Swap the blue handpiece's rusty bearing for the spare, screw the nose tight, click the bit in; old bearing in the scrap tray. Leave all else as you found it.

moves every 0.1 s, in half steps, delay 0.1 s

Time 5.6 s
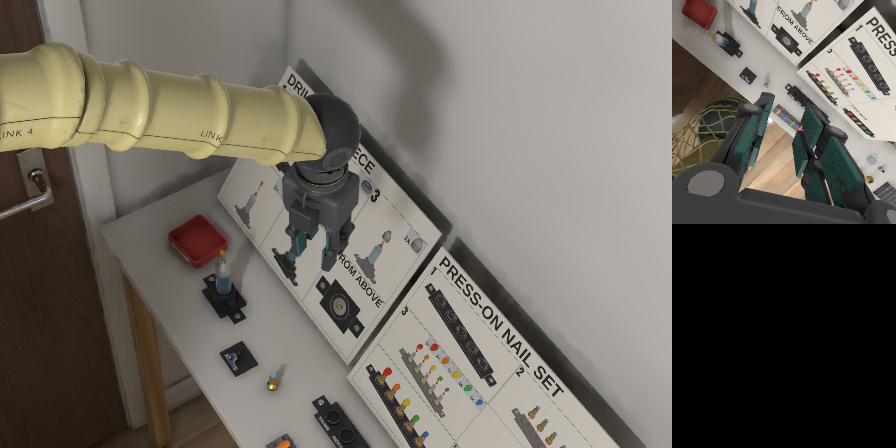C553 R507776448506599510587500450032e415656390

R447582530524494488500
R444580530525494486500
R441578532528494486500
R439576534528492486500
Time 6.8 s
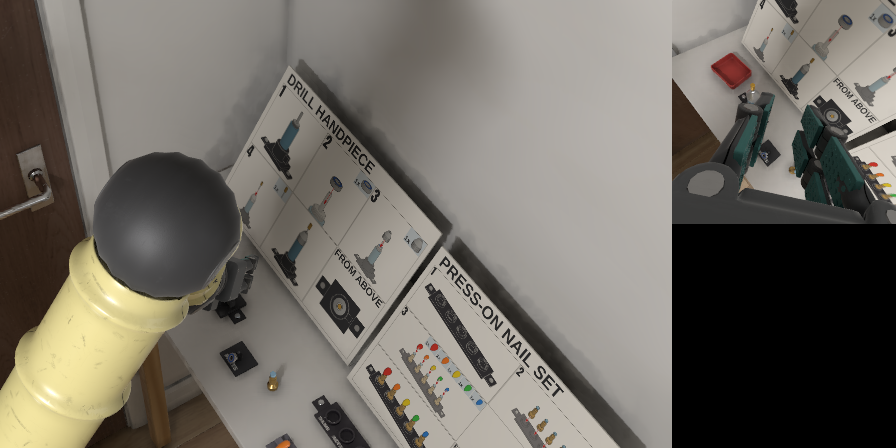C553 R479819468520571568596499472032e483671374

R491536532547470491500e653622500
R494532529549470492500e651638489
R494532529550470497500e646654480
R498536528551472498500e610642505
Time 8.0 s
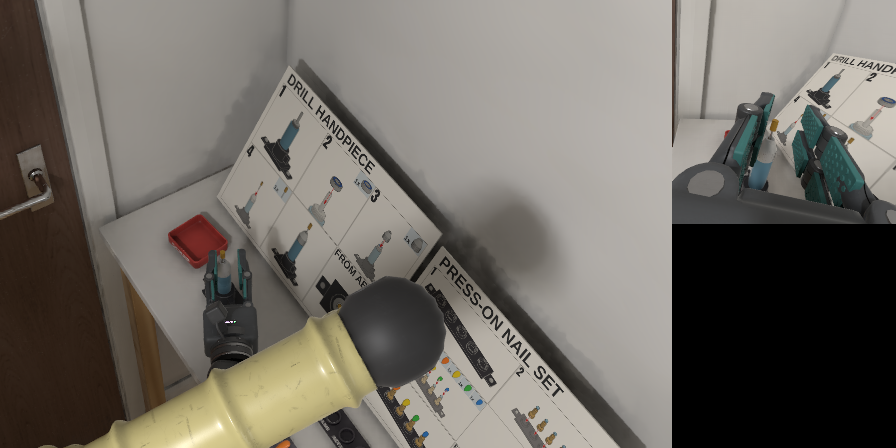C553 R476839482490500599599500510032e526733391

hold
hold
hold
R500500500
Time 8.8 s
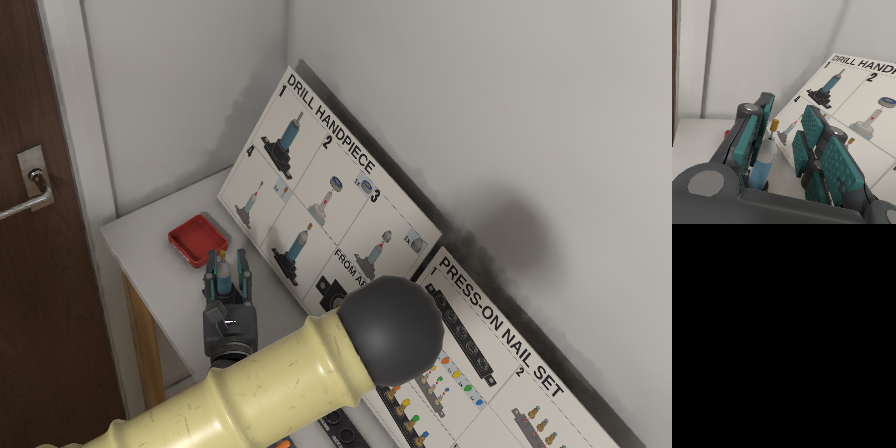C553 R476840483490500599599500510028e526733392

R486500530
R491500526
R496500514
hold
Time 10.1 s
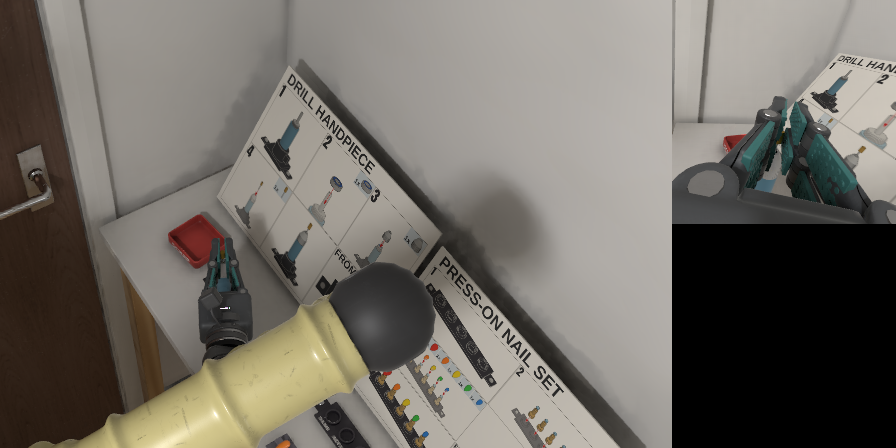C553 R474840488489500599599500511007e524733396

R500476500
R500478500
R500488500
hold
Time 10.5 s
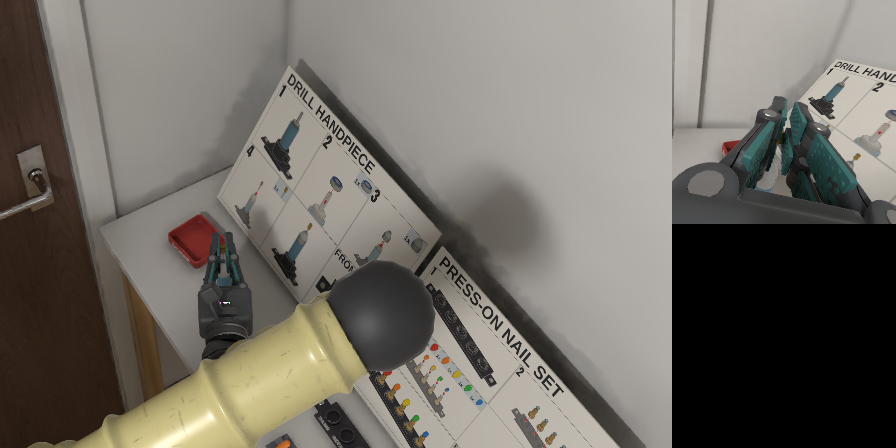C553 R474835488490500599599500510007e524729394

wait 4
R498500501
hold
R497498500
hold
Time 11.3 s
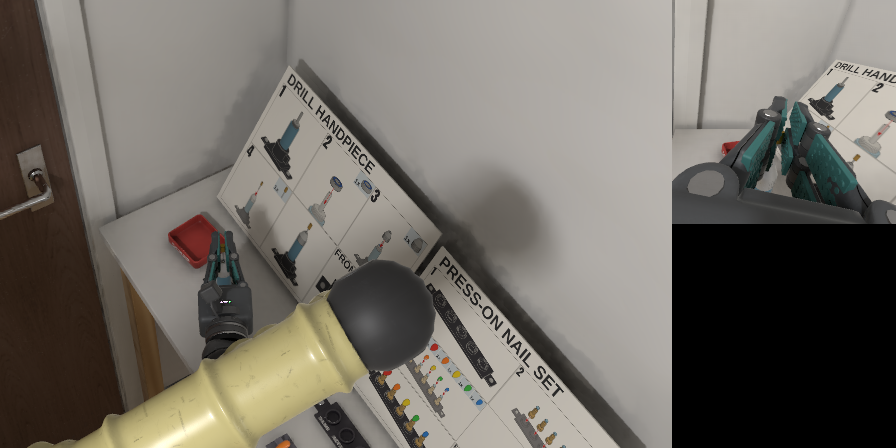C553 R474835488490500599599500510007e524729394

hold
hold
Re518516474
Re535534452
Re540542442
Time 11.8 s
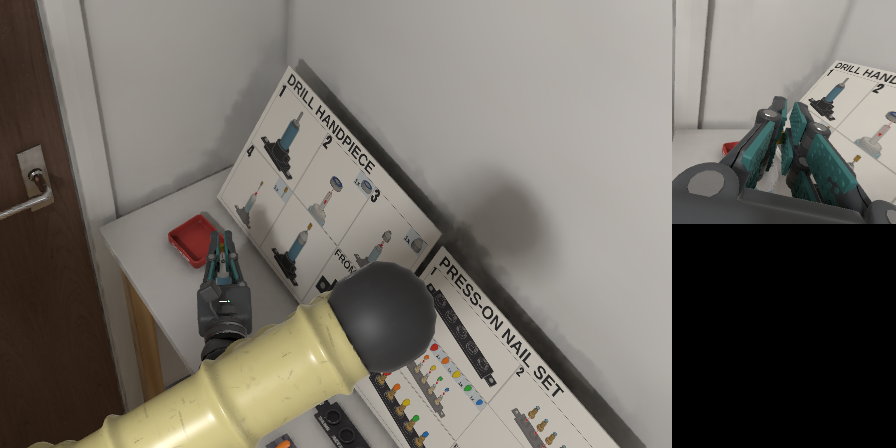C553 R474835488490500599599500510007e527733389

R500500500500498500500e537542445
Re534546444
Re533546443
Re530548445
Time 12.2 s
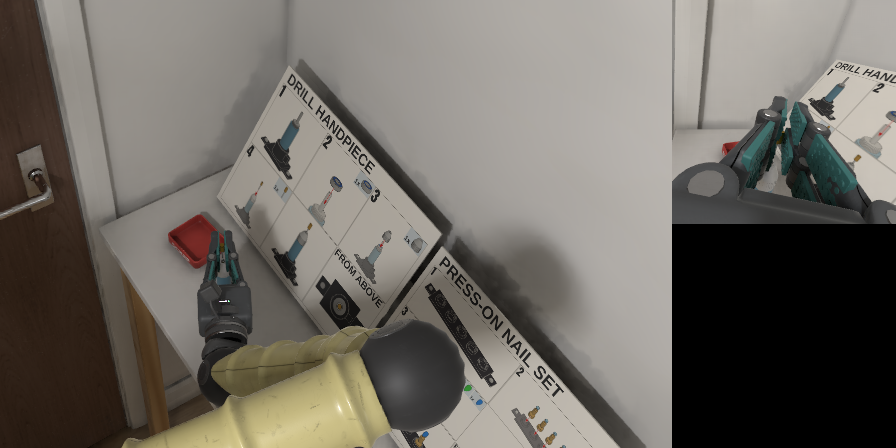C553 R474836488489500599599500511007e535743377

Re527546448
Re525548447
Re522548449
Re519548452
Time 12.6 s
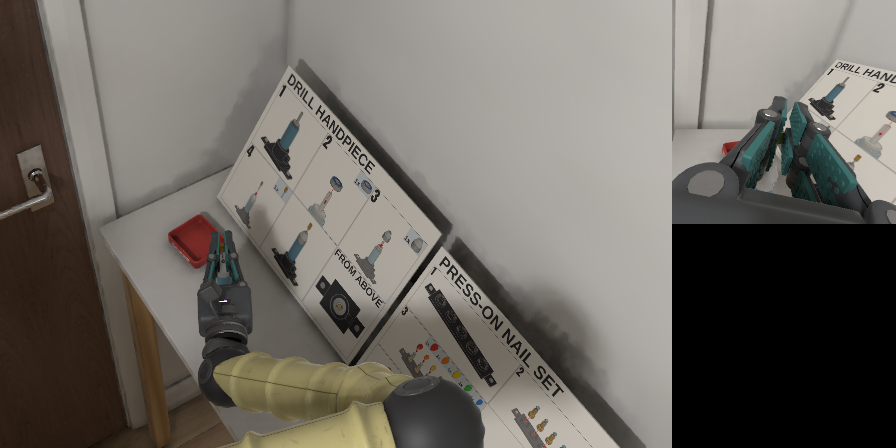C553 R474836488489500599599500511007e540753366

Re516550454
Re515548456
Re513546457
R499498498e510546460
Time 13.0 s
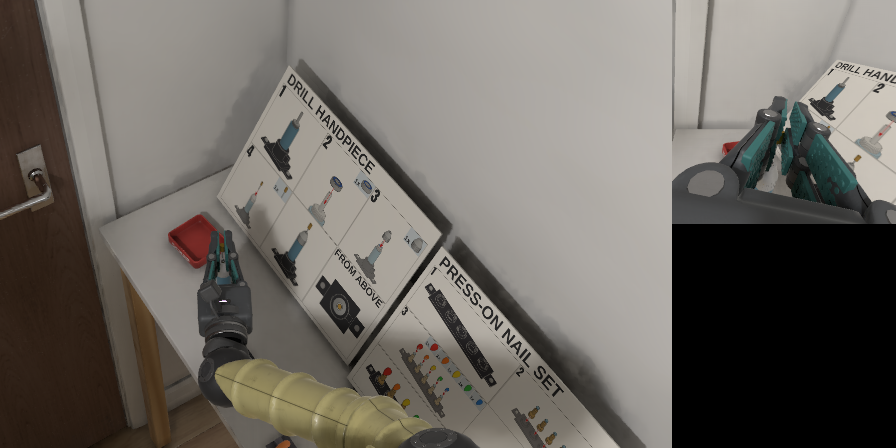C553 R474835488489500599599500511007e543764357

Re509546461
Re505546466
R500500500e504546468
Re504548465
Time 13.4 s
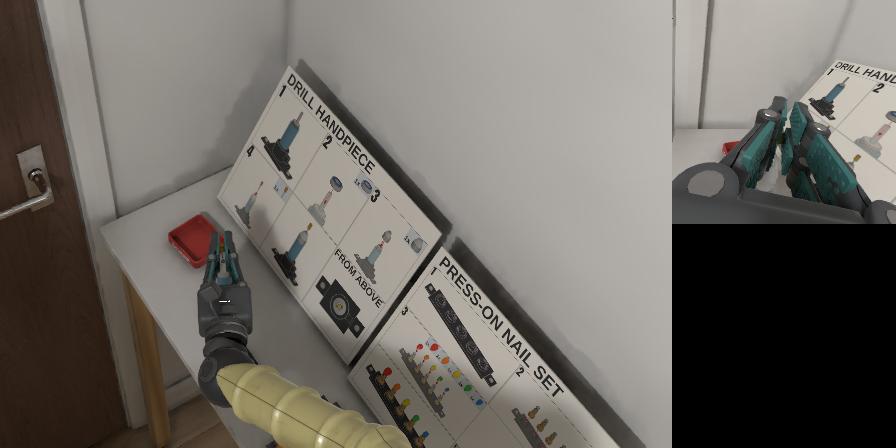C553 R474835488489500599599500511007e544773350

hold
hold
hold
hold
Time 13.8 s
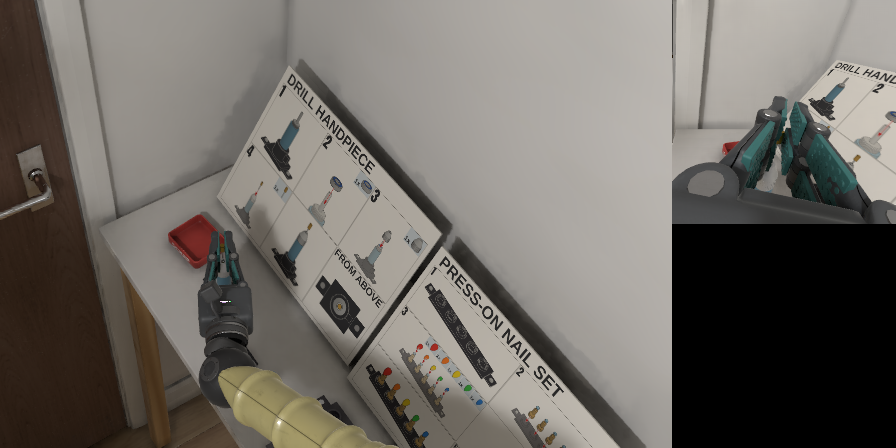C553 R474835488489500599599500511007e544777347

hold
hold
hold
R498498501497500500500
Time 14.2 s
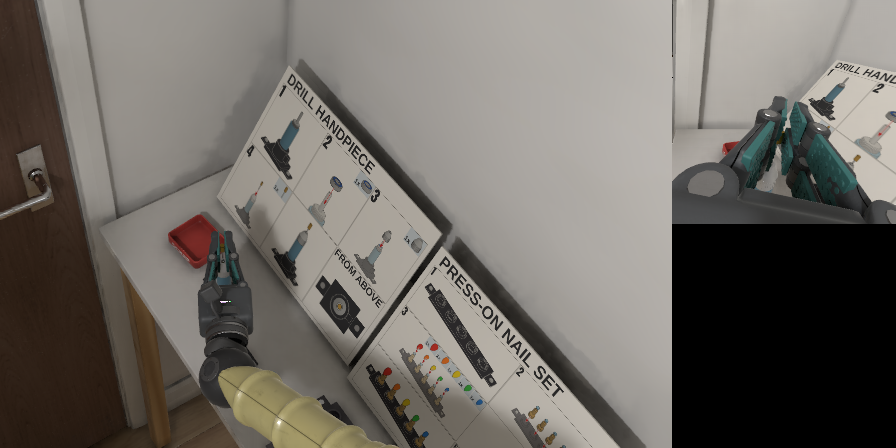C553 R474835488489500599599500511007e544777347

R491488505489500499500e497584442
R482480510480500499500e497588442
R474486512469500498500e501520486
R463500516463500497500
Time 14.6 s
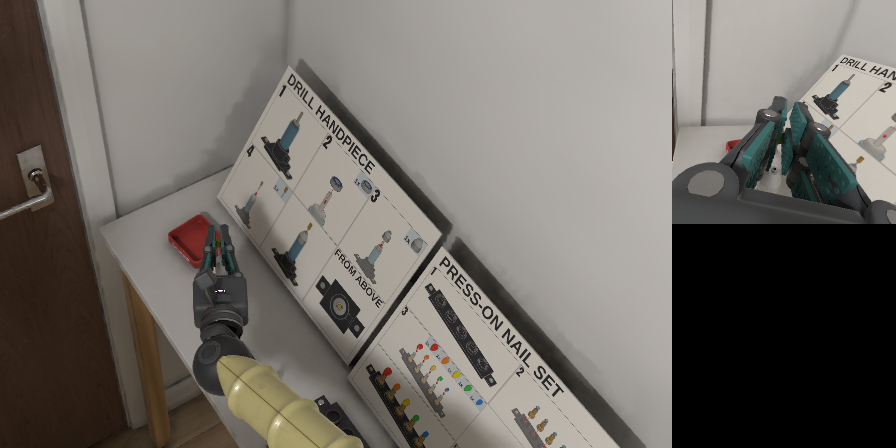C553 R471833490490513599599501511007e544785343

R458512525461504494500
R458520525456508495500
R462522520452510496500
R468528515449514496500e459364625
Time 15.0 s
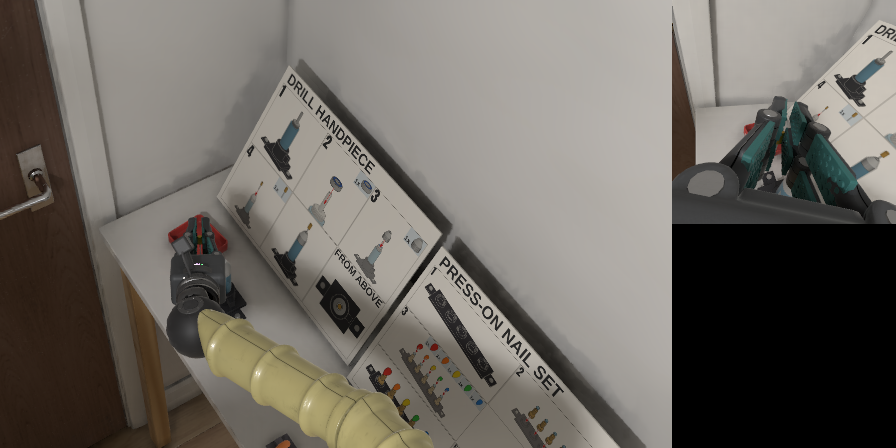C553 R463837494494542591600501506007e542761364

R471532515446518499500e440362633
R471536515445522500500e425360633
R474536512443524501500e411370629
R478538508444526503500e406392621
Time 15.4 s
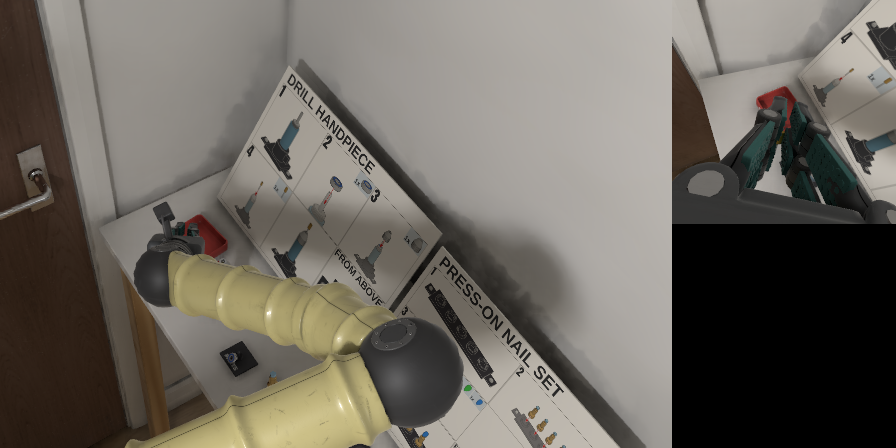C553 R457844497505573568600501491007e528735390

R484538506447528506500e407412606
R485540507450528509500e421446592
R482540507448528513500e445488577
R483546504448528516500e464522568
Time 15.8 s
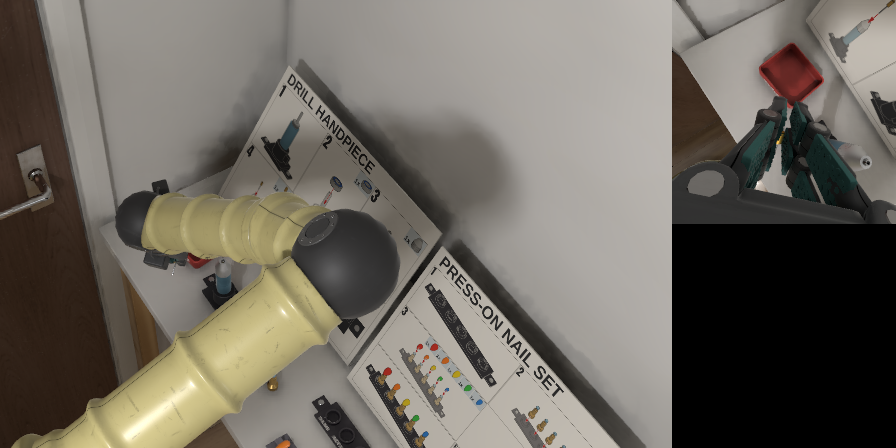C553 R454853499511593534596500471007e512724410

R483562504450528519500e480554565
R484570506456524519500
R490568503469514513500
R494556500485506507500
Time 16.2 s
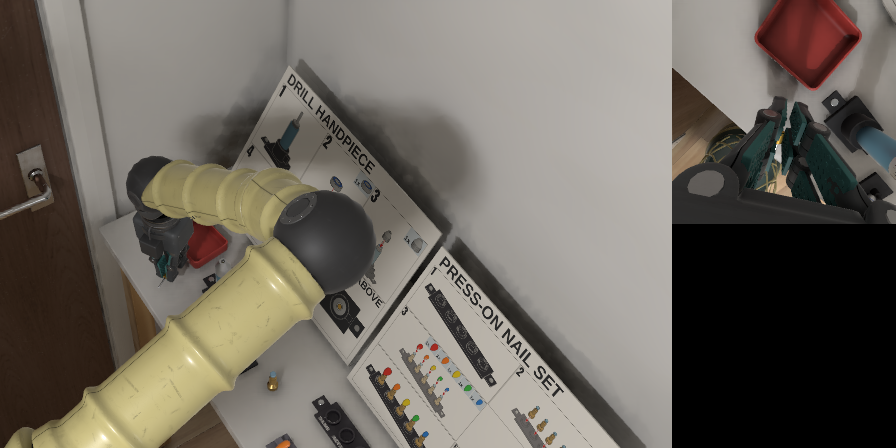C553 R451867500502600502590500455007e509737422

R497538497
R499522498
R500510500500500500500
hold
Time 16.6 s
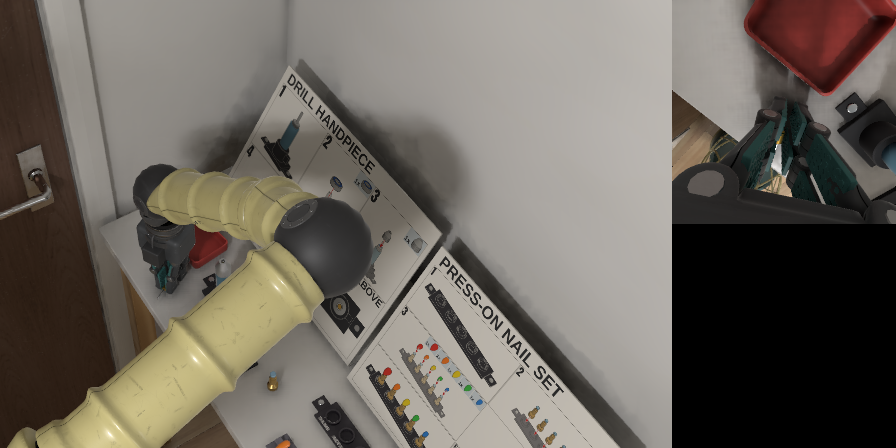C553 R451873499500600500589500455007e509742424

hold
R500502500
hold
hold
hold
R500500500500500500510
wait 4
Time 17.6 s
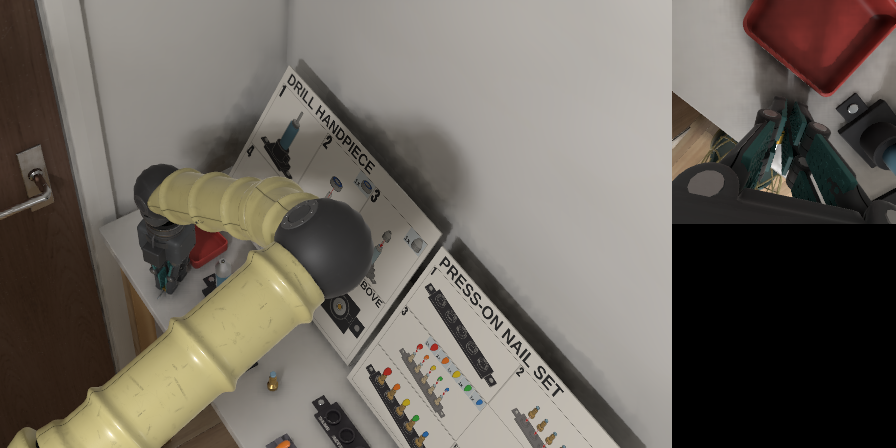C553 R451873499500600500589500455007e509742424

hold
R500500500
hold
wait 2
R500480500500508500525
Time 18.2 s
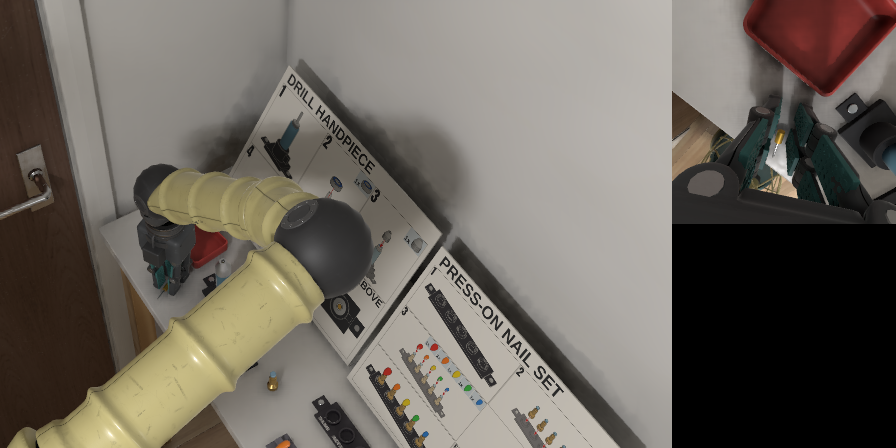C553 R451873499500600500589500455017e509742424

R500460500500522500500
R498444501500552500500
R499438498500582500500e484442487
R502440499500598500500e478434487
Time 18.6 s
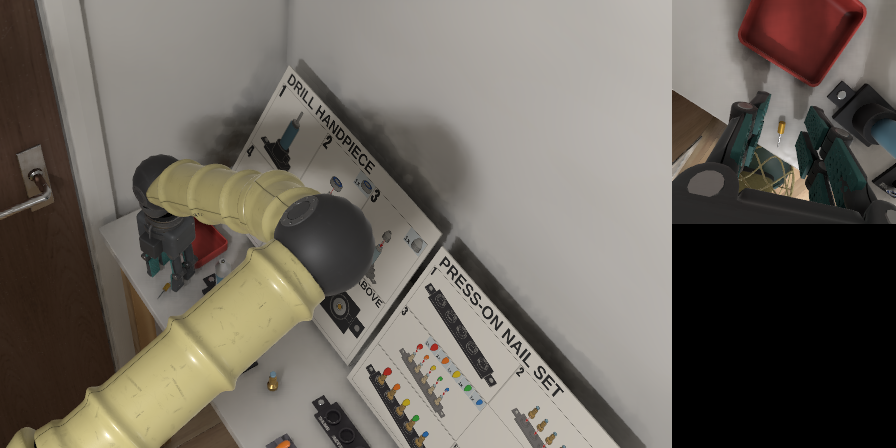C553 R451864499500600500573500431042e508733421

R504446499500604500500e477438488
R507454499498606501500e475442490
R509458498498606501500e474444491
R507462496500604500500
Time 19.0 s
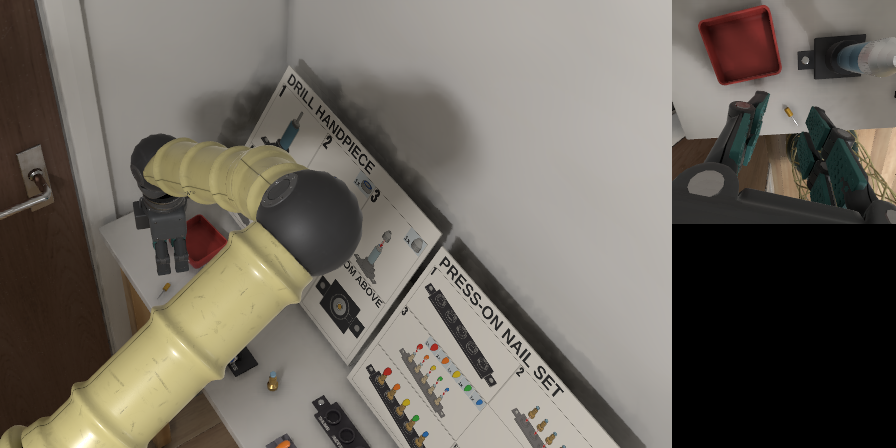C553 R452853499500600500503500400042e503720418

R507464496499604498500
R509466495499606498500e461444494
R510468497500606500500e458442494
R512470495500604500500e455442494
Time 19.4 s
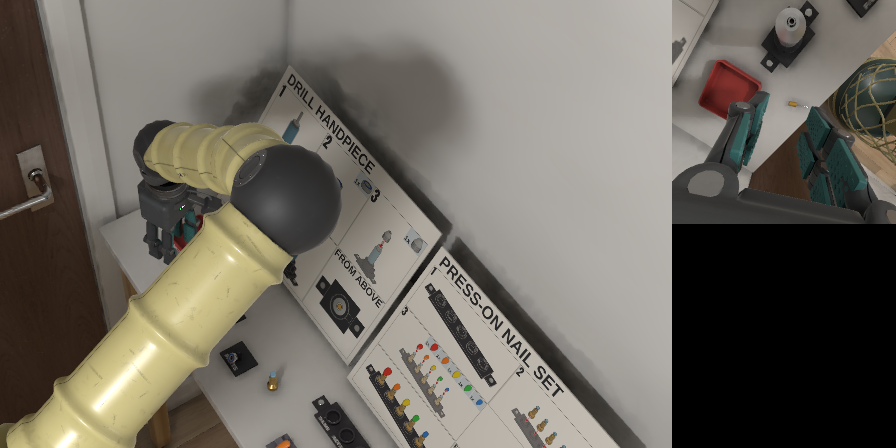C553 R454845498501600500431500428042e495707417

R515474495500604500500e452444496
R516478494500606500500e448448497
R518482493500606500500e445450500
R522486492500604500500e443454501
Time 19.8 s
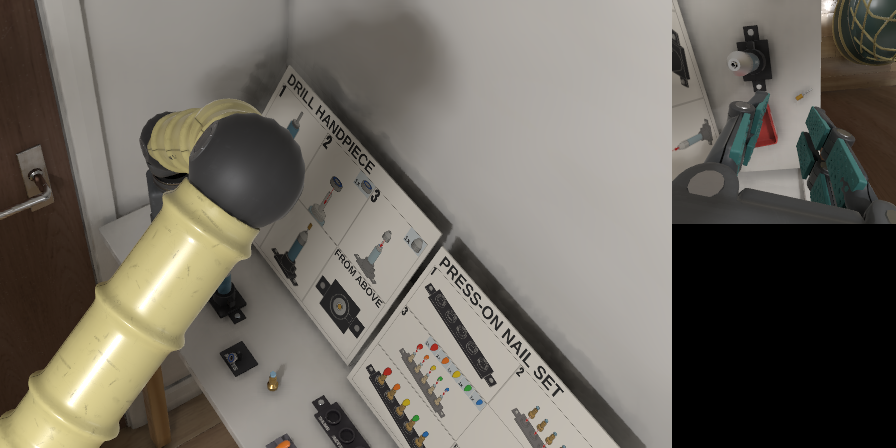C553 R458840497500600500400500499042e483696416

R525488492500604500500e443458504
R526492491500604500500e443464507
R529496491500604500500e441468508
R531500490499604498500e441474514
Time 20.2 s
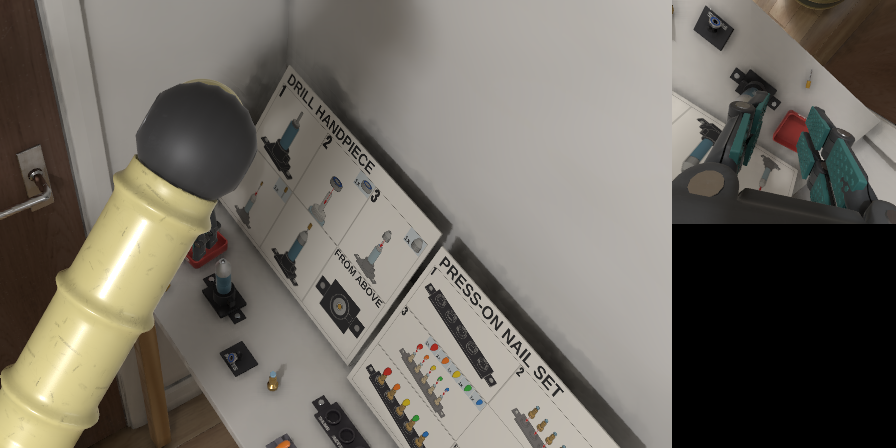C553 R463838495500600500429500570042e471688417

R531500490499604498500e442480516
R529502488500604500500e441482517
R528506489500606500500e453490516
R525510492500606500500e481500511
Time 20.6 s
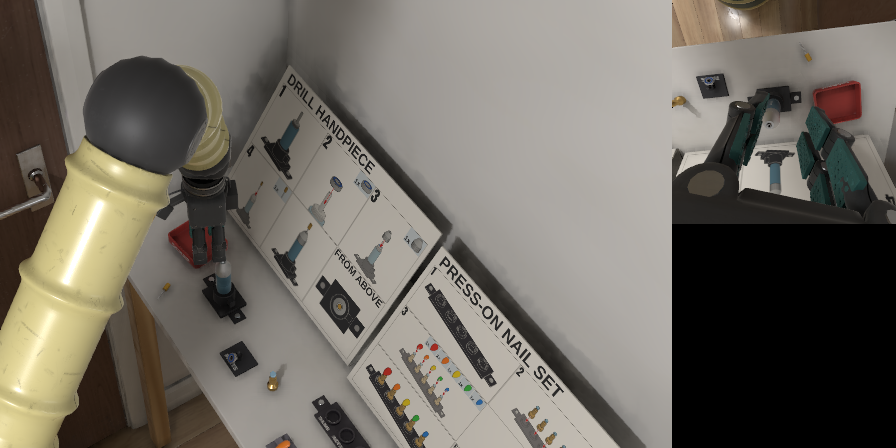C553 R470838492500600500501500600042e460684421

R519516494500604500500e501508507
R512522495500602500500e506512510
R506528498500600500500e504516517
R502532499500592500500e504518520
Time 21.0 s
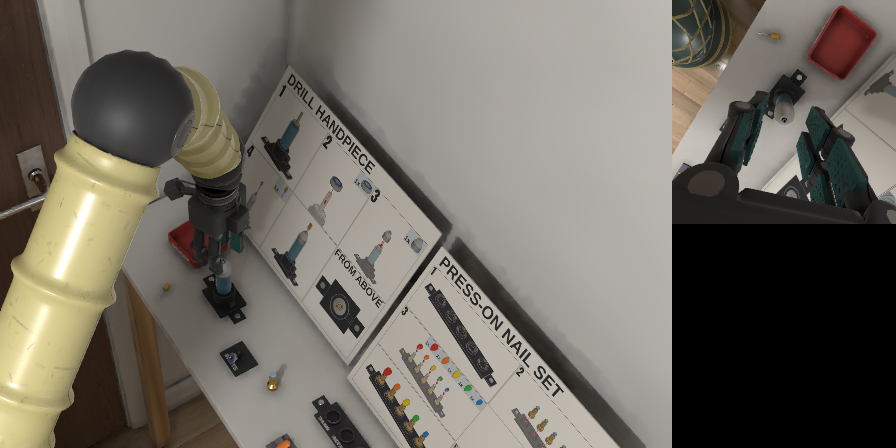C553 R474842491500600500571500570042e461687423

R500534500499584498500e501520520
R500534500499566498500e501520520
R499532498500546500500e503520519
R499520498500524500500
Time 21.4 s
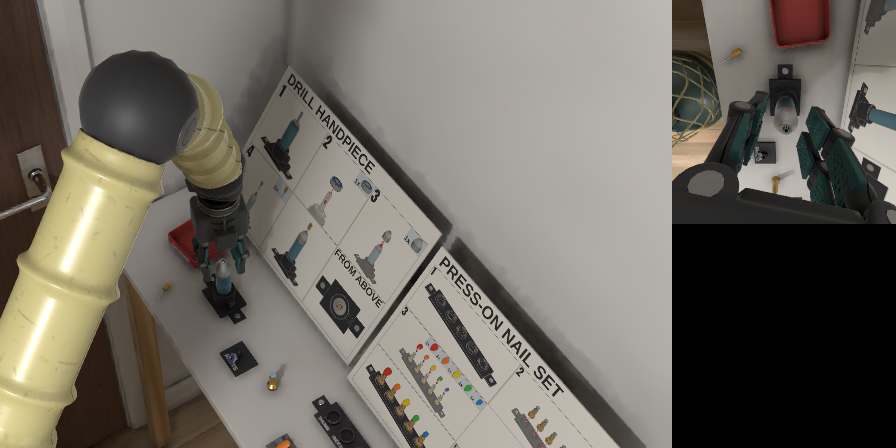C553 R474850491500600500598500521042e461691427

hold
hold
hold
R503500500501500502488
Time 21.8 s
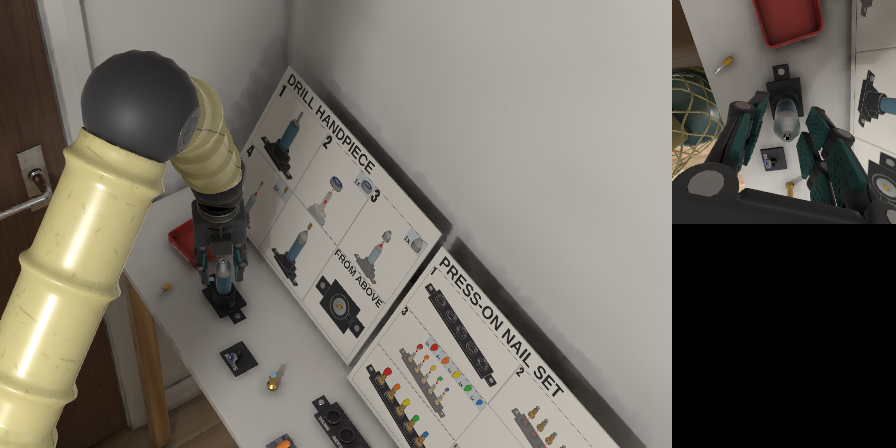C553 R474851491501600500599500515042e461692428

R504500502500500500460
R503500500500500500464
hold
hold
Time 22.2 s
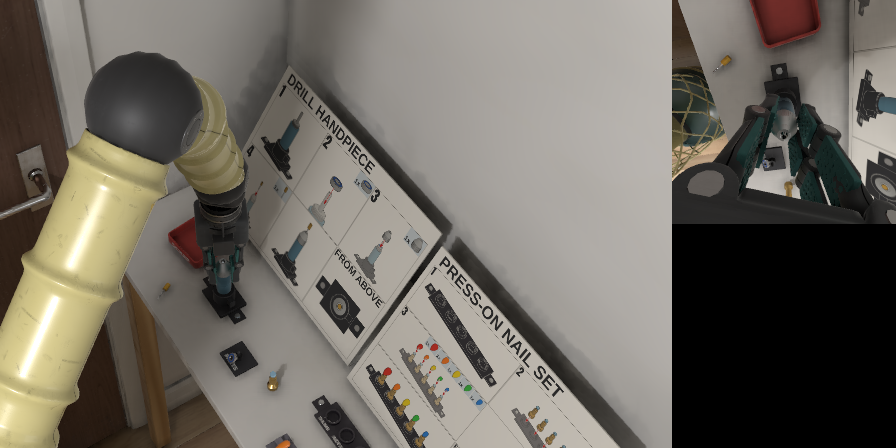C553 R474851491500600500599500515023e462692428

hold
hold
R499500498500454500500
R499500498500408500500
R499500498500392500500
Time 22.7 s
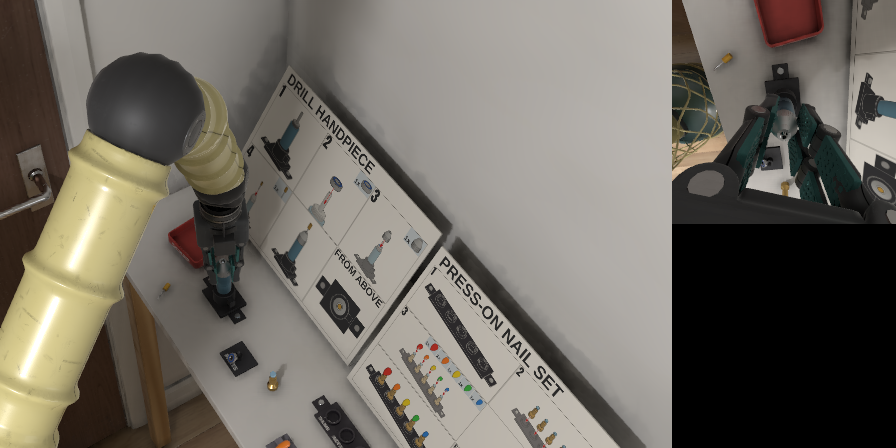C553 R474851491501600500593500536022e468693425

R500500500500390500500
R500498500500390500500
R500498500500390503500e576530466
R500498500500392503500
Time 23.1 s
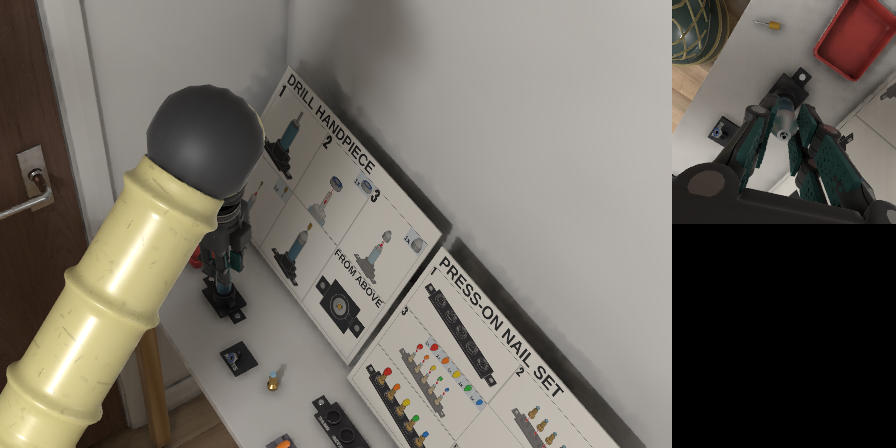C553 R474851491501600500537500593022e483698419

R499498498500392500500
R499498498500392500500
R500498500498392501500
R500498500498392501500
